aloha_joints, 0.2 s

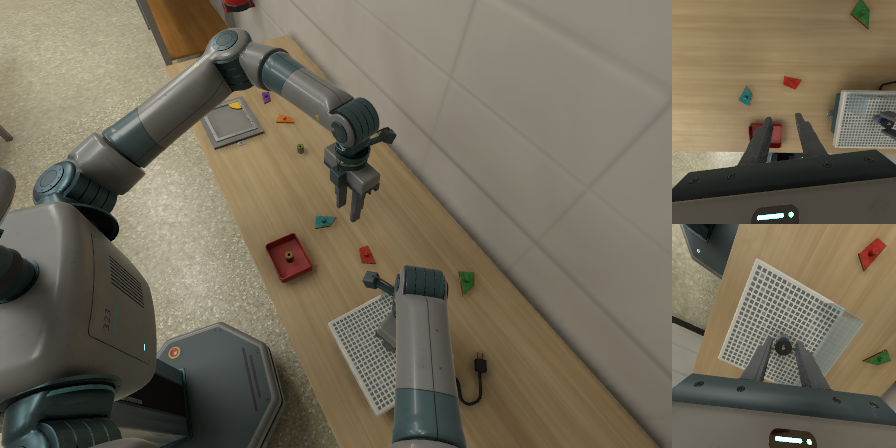R joints 112 35 -117 101 105 -73 123, 613 -195 139, 0 0 -100, 89 45 0, 42. L joints 108 26 -95 94 -74 91 -95, 612 97 244, 0 0 -100, 30 -95 0, 42. Torso joints 670. Base. Camera 407 -345 902, 20 52 -83, 94 -35 1
[1.889, 0.452, -1.665, 1.647, -1.285, 1.595, -1.654, 0.33, 1.952, 0.606, -2.040, 1.768, 1.834, -1.282, 2.150, 0.33, 0.670, 0.000, 0.000, 0.000]

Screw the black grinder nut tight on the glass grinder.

[1.889, 0.452, -1.665, 1.647, -1.285, 1.595, -1.654, 0.33, 1.957, 0.606, -2.037, 1.768, 1.840, -1.288, 2.150, 0.35, 0.670, 0.000, 0.000, 0.000]
